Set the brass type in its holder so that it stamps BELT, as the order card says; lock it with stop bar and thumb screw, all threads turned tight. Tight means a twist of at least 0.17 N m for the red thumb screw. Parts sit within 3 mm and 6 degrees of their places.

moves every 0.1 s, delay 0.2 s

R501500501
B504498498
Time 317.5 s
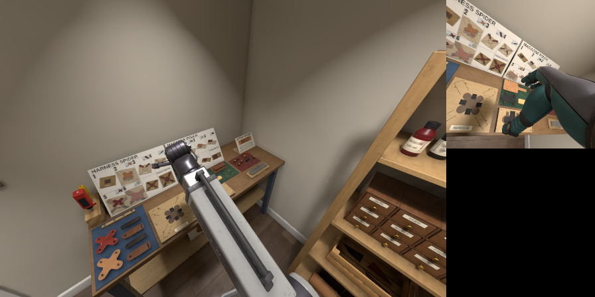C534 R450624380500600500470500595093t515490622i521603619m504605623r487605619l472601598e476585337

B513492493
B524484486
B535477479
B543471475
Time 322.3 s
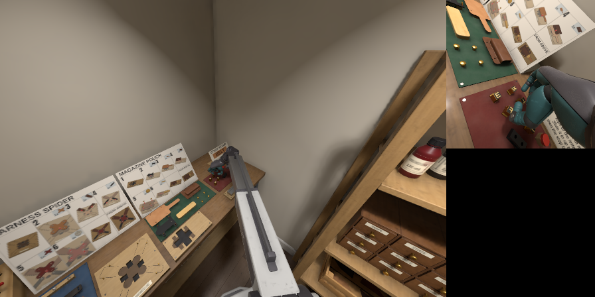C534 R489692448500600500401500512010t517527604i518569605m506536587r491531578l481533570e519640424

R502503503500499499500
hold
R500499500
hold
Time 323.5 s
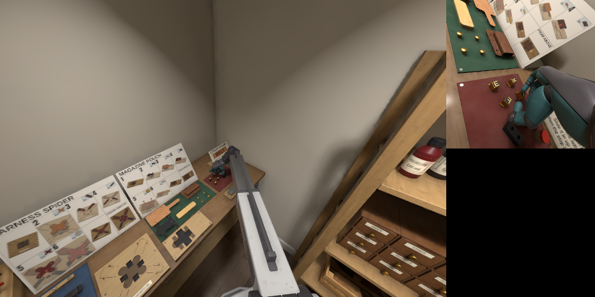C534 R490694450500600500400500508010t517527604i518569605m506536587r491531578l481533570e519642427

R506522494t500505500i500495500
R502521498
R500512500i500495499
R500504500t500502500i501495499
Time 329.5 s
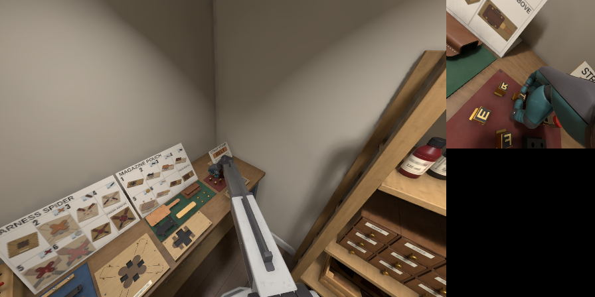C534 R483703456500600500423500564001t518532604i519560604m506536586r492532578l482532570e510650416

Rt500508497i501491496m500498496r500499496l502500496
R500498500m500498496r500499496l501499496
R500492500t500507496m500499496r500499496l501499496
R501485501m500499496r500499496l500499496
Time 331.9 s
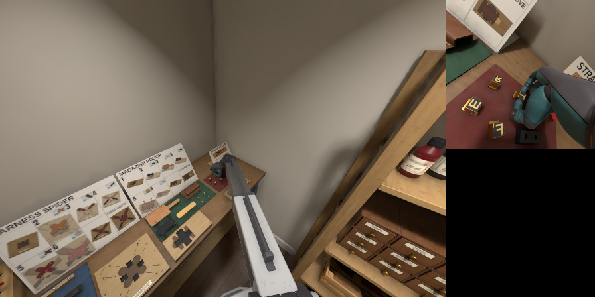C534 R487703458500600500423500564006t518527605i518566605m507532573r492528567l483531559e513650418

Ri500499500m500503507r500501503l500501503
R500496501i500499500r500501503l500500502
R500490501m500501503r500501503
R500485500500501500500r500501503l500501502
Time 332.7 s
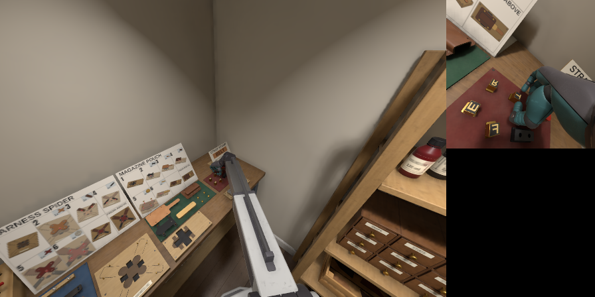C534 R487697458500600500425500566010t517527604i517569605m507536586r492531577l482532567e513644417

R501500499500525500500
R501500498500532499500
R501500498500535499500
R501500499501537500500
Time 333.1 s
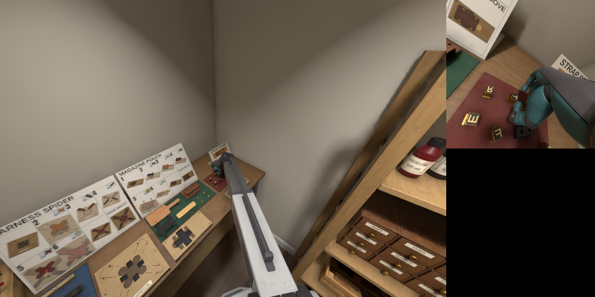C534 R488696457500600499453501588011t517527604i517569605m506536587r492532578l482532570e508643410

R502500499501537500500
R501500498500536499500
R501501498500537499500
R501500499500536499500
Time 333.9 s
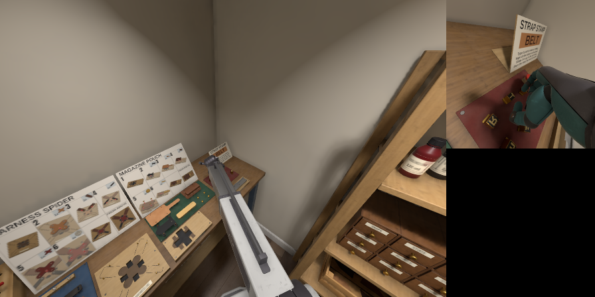C534 R489695456499600500548500587011t517527604i517569605m506536587r492532578l482532570e485643406

hold
hold
R501500500500500500500
hold
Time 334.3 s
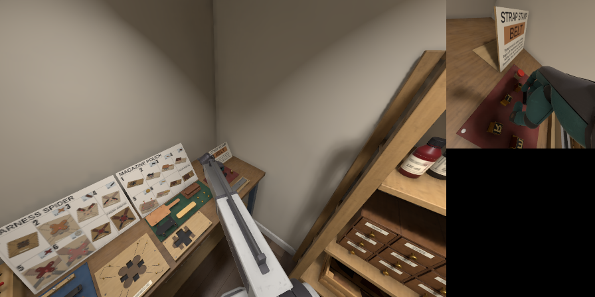C534 R489694456500600500564500577011t517527604i517569605m506536587r492532578l482532570e482642408

hold
R500500501
hold
hold
R501501501
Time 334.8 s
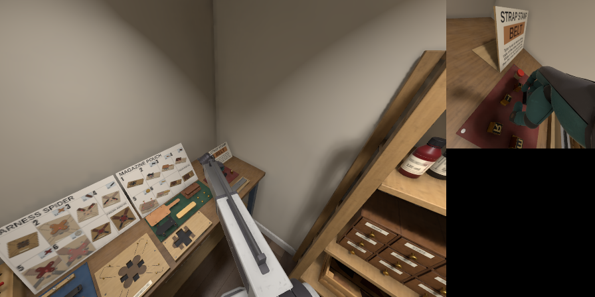C534 R489694456500600500564500577011t517527604i517569605m506536587r492532578l482532570e482642408

hold
hold
hold
R495509503
R492518505500499500500t500502500i500498500
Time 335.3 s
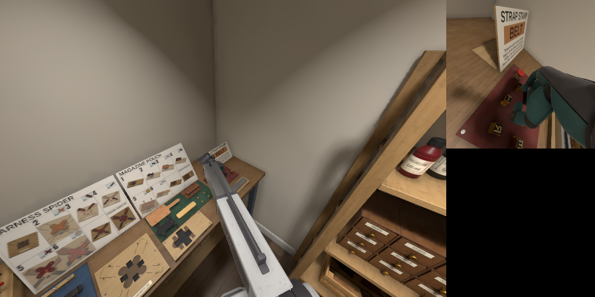C534 R489694456500600500564500577011t517527604i517569605m506536587r492532578l482532570e482642409

R494522504t501505500i501495500
R498521502
R500513501500500500500t500504500i500495499
Ri501495499
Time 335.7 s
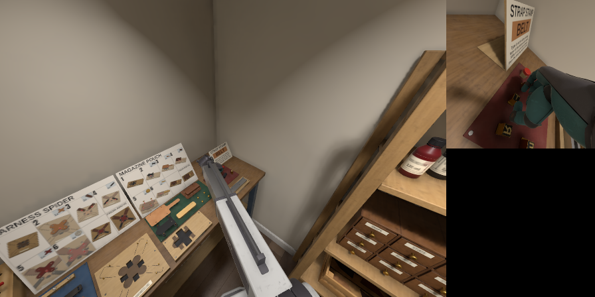C534 R487702457500600500563500578005t518530604i518565605m506536587r492532578l482532570e480649410

Ri501495499
Rt500502500i501495499
Rt500499499i500499499
Rt500503498i500497498m501499498r500499497l500500499
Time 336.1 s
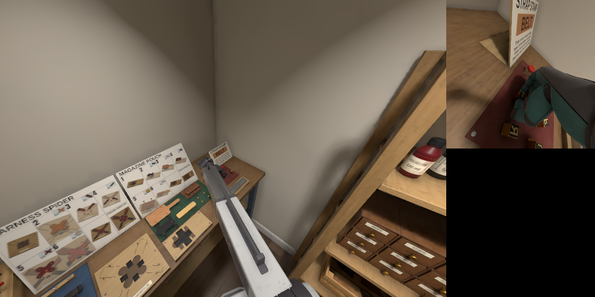C534 R487703457500600500563500578001t517532604i519561605m506536587r492532578l482532570e480650410

Rt501506496i501494496m501498496r500499496l501499497
Rt501507496i501493496l502499496
Rt501507497i502491496m500498496r500499496l502500496
Rt500507497m500498496r500499496l502500496
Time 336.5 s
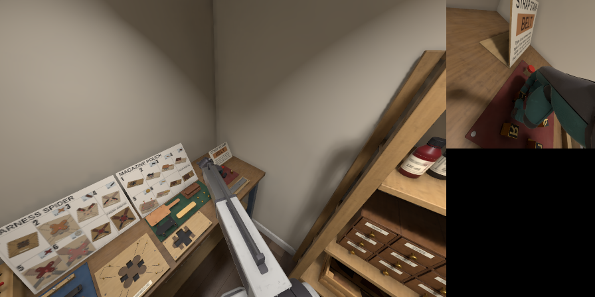C534 R487703457500600500563500578000t518533604i519560604m507535585r492531576l482531568e480650410

Rm500498496r500499496l501499496
Rm500499496r500499496l501499496
R501495500t501507496m500499496r500499496l500499496
R501485500m500499496r500499496
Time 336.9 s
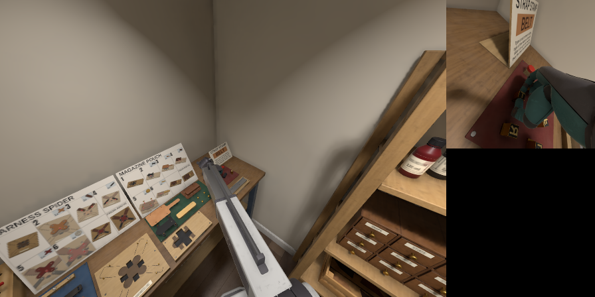C534 R487703457500600500563500578000t518534604i520560605m507533579r492530572l484530562e480650410

R502478500500499500500i500491495m500499496r500499496l500500498
R504476500500497500500m500499496r500499496l501501498
R507481499500494500500
R511490498500491500500m500500497r500500496l500501499
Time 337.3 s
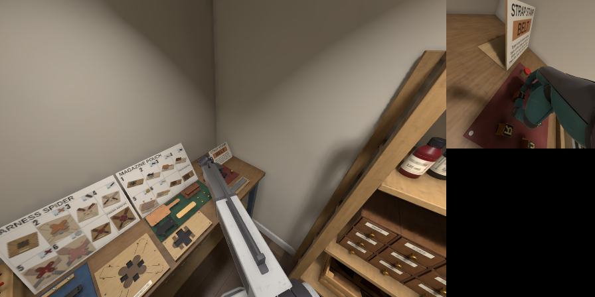C534 R488695457500600500562500579000t518534605i519560604m507532574r492528568l483530559e481643409

R520497496500484500500
R530500493500476500500
R540500491500469501500m500501498
R544499490500465501500
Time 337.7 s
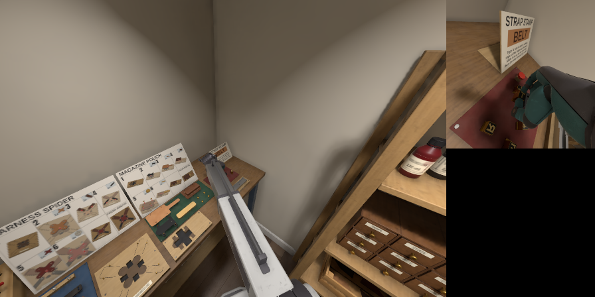C534 R496693455501600500542500591000t518534605i519560604m507532572r492528565l483531557e493641405

R545499490500465500500
R545500490500465500500
R546500490500464501500
R546500490500464501500
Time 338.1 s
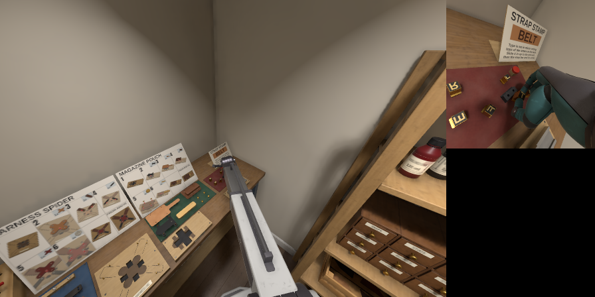C534 R511693451501600499498501600000t518534605i519560604m507533570r492528565l483531557e521641399

R544501490500464501500
R542502491500466501500
R537503492500470501500
R528503494499477500500
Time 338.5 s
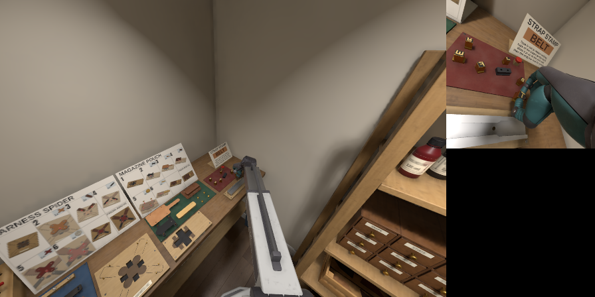C534 R530693447501600500448500585000t518534605i519560604m507533570r492528565l483531557e548641401

R518503496499485500500
hold
hold
R500500500499500500500
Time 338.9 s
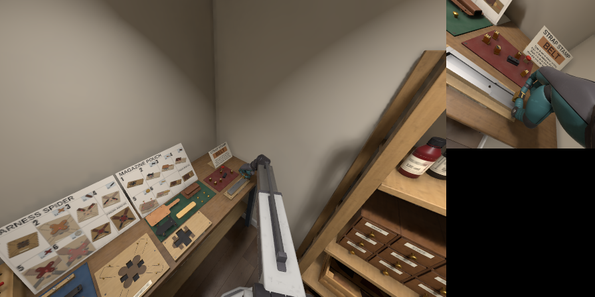C534 R540694444500600501425500567000t518534605i519560604m507533570r492528565l483531557e558642404

hold
hold
hold
hold
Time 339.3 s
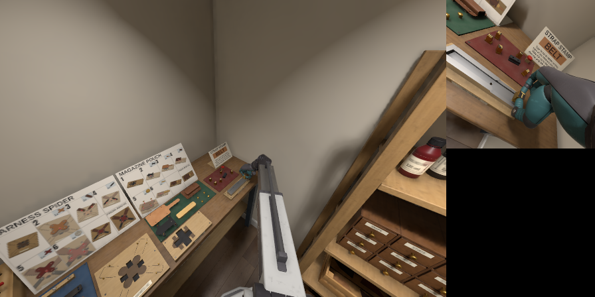C534 R541694444500600500425500566000t518534605i519560604m507533570r492528565l483531557e559642404

hold
R499500500
hold
Rt500507495r499501498l501500500
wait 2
R500502500496502500500
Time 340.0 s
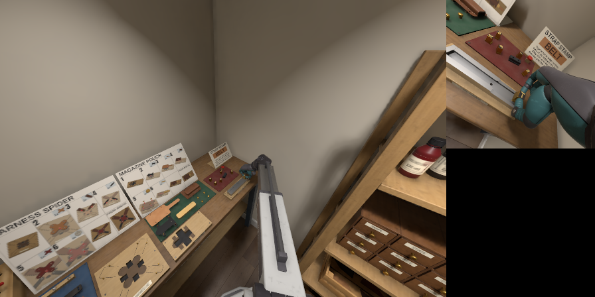C534 R540694444500600500425500566000t518534605i519560604m507533570r492529564l483531556e558642404

R500504500493504500500
R499507502
R497509503498501499500
R498508502
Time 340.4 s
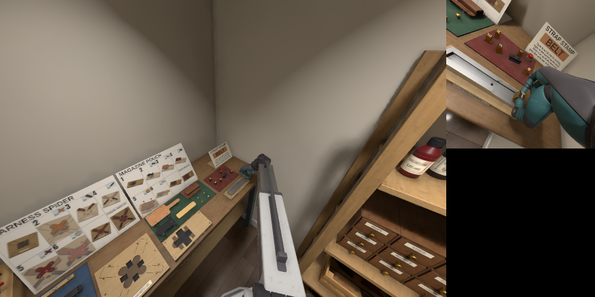C534 R540696444500600494428504569000t518534604i519560604m507533570r492529564l483531556e558643406

R500506500500500500500
hold
hold
hold
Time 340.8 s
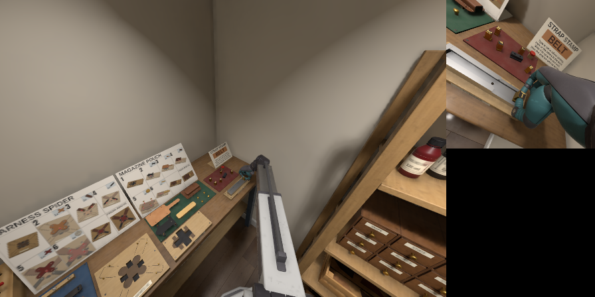C534 R540698444500600493428505569000t518534604i519560604m507533570r492529564l483531556e557645407

R494500494
R488500487
R483500481499500501500
R480499477497500502500
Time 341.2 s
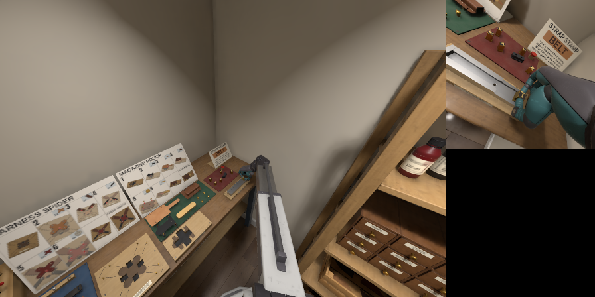C534 R537698440500600493428505569000t518534604i519560604m507533570r492529564l483531556e555645404

R478499475
R477500474
R477500474
R477500475
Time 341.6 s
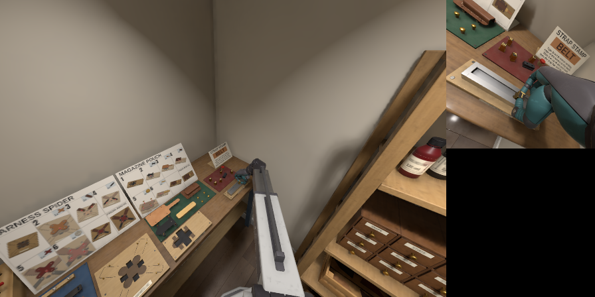C534 R528698431499600491428505569000t518534604i519560604m507533570r492529564l483531556e548644394

R477500474
R478500475
R481500479
R486500484t500505497i502493496r500500499
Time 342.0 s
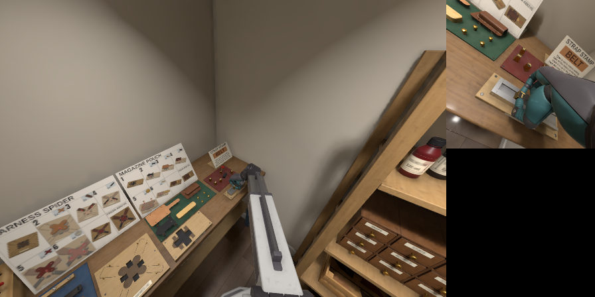C534 R519698420499600491428505569000t518534604i519560604m507533570r492529564l483531556e540644383

R492500491t500502499i501498499l500500501
R497500496t500499500i500501500r499500500l499500500
Rr499500500l501500500
Rt500498500i499500500r500500499l501500500
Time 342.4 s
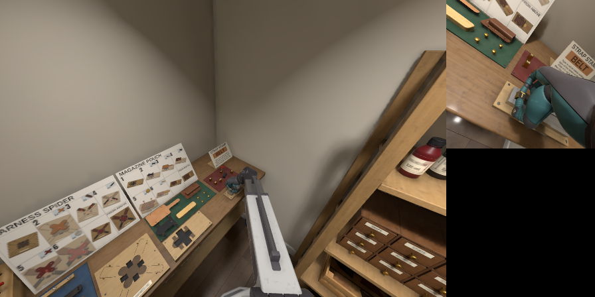C534 R514698415499600491428505569000t517534605i519562605m507533570r492529564l482531556e536644379

Ri499500500r501500500l501500500
Rt500496501i499502500
Rt500494501i499507500m500500504r500500503l500500502
Ri499508500m500500507l500500508
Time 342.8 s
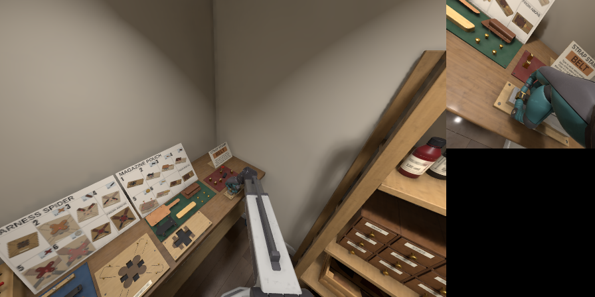C534 R514698415499600491428505569001t518532605i518563605m507533570r492529564l483531556e537644379

Rt500497499i500504500m500502512r499501509l500500506
R500499501m500502511l500501509
R500493501t500500499i500499500m499503509l500501505
R500487501501500500500r500501503l500501505
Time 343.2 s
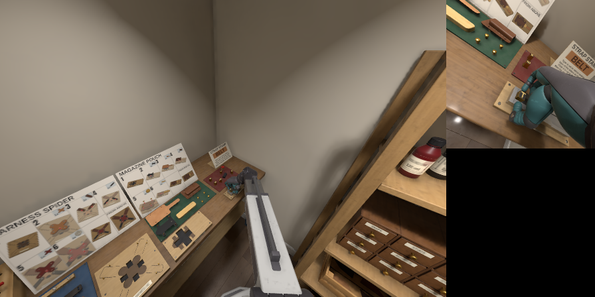C534 R514698415499600491428505569010t518527605i518569605m507534581r492529572l483531563e537644379

R499484502505499500500r500501503
R498484505509498499500m500501502
R498490509507497499500r500501502l500501502
R497497515503495500500l500501502
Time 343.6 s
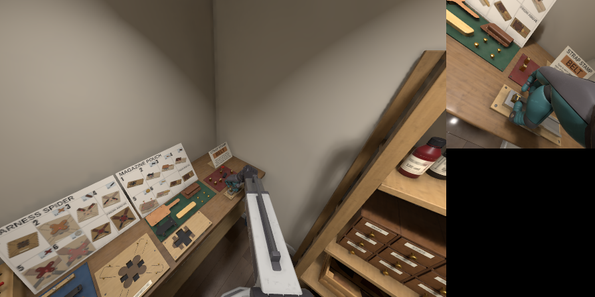C534 R514692416499600498427501568010t518527604i517569605m506536586r492531577l482532568e536639377

R494501526500492500500l500501502
R491501537500489500500
R489500544500487500500
R489500545500486500500l500500501
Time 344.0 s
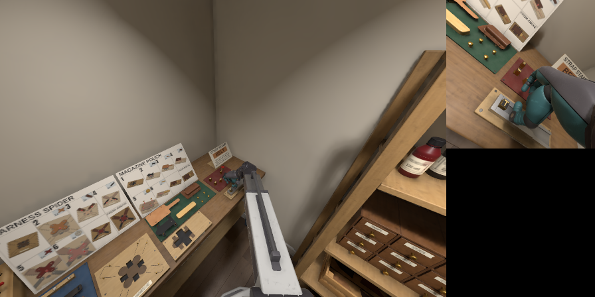C534 R512691427500600500419500559011t518527604i517569605m506536587r492531578l482533569e535639389

R489500545500486500500
R489501545500486501500l500500501
R490503544500487501500
R491506541500488500500
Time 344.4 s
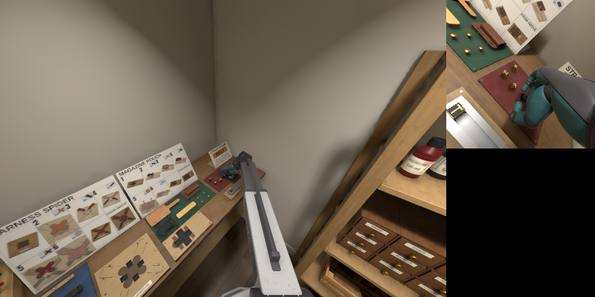C534 R507691446500600500409500541011t518527604i517569605m506536587r492531578l482532570e533640413

R493507532501490500500
R494506523501493500500
R497503512500496500500
hold
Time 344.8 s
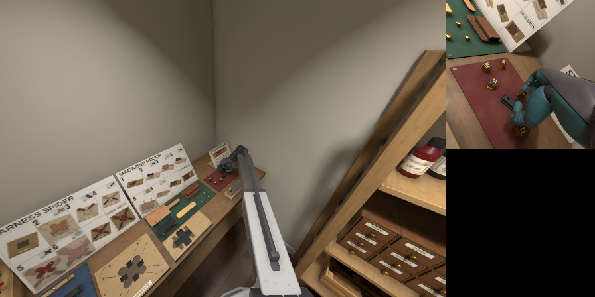C534 R504694460500600500404500527011t518527604i517569605m506536587r492531578l482532570e531642431

hold
hold
R502511495502500503500
R503522491502500505500t500502500i500498500
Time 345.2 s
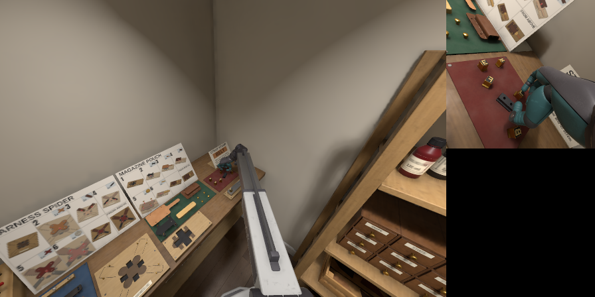C534 R504694461500600499403500525011t518527604i517569605m506536587r492531578l482532570e531642433

R502527493501500504500t500505500i501495500
R501525498
R501516501i501495499
Ri501495499
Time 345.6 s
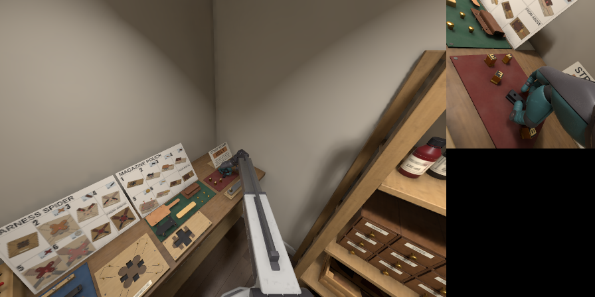C534 R504704458495600502403495525005t518530604i518565605m506536587r492531578l482532570e533652430

R500503500t500501500i500495499
Rt500502500i499500500
Rt500500499i500499499
Rt500502498i501496498m500500499r500500498l501500500
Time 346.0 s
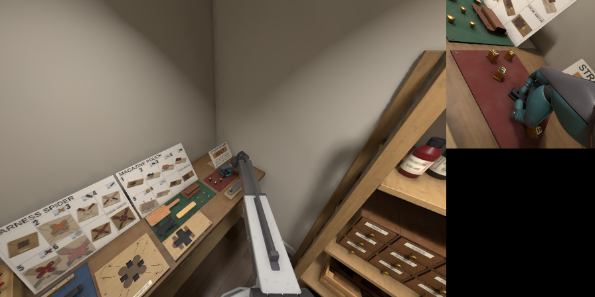C534 R504705458494600502403494525002t518532604i518561605m506536587r492531578l482532570e534653430

Rt500505497i501492496m500499496r500499496l501499496
Rt501507497i502492496m500498496
Rm500498496r500499496l502499496
Rt501508497i502492496m500498496r500499496l502500496
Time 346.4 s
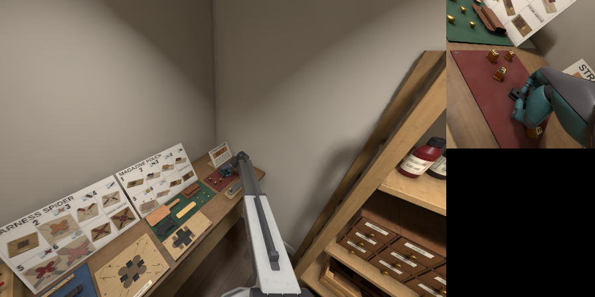C534 R504705458494600502403494525000t518533604i519560604m506535584r492531575l482532567e534653430

R500501501500500500500m500499496r500499496l501500496
R499494501m500499496r500499496l501499496
R499486501500501499500t500507496m501499496r500499496l500499496
R499481500499503497500t500506496i500493497m501499496r500499496l500500496
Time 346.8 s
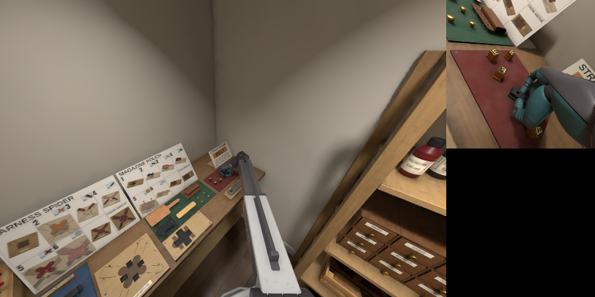C534 R504704458494600502403494525000t518534605i520560604m506533579r492530571l483531562e534653429

R500481500498505495500t500503497i499496498m500499496r500499496l500500497
R501488500498508496500t501504497i500495498m500499496r500499496
R501496499499512498500t501505496i501493496m500500497r500500496l500500499
R502499498500521499500t500506496m500500497
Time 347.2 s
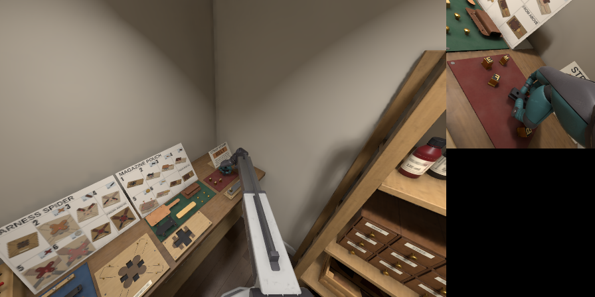C534 R504697458500600500405500532000t518534605i519560604m507532574r492528567l483531558e531645428

R503499497500530500500i502492495r500500497
R503500496500535500500t500507495i502491495m500501498r500500497
R503501496501535500500m500501498
R503505497501529500500i501492496
